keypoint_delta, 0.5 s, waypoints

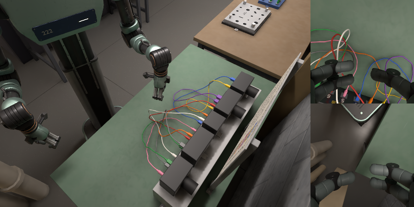R -467 783 341, 0 100 0, 99 0 -15, 21, tips 0 -19 130, 12 19 130, -12 18 131. L 16 780 598, 2 100 -3, 33 2 94, 23, tips 0 21 129, 12 -20 130, -12 -19 130. Base. Camera 954, -1 82 57, 100 2 0

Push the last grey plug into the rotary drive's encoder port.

R501500499504500500495500501t500499500i500500500m500500500 L497504531494500502498501510t500500500i500500500m500500500 B500500500
